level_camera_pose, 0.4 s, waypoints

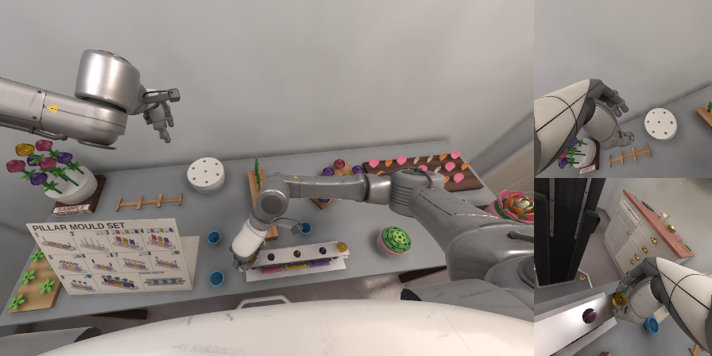R -46 668 171, 1 100 0, -70 1 -72, 22, tips 15 31 134, 26 69 136, 7 68 135, -11 47 60. L -265 403 431, 0 100 0, 28 0 -96, 40, tips 14 -23 134, 25 -79 136, 6 -79 135, -11 -43 71. Base. Head -6 55. Camera 784, 0 82 57, 100 0 0
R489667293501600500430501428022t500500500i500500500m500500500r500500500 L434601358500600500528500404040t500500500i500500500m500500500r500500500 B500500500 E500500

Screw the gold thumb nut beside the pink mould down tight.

R489667292500600500400500506007t502520493i498488496m500492497 Li500499500
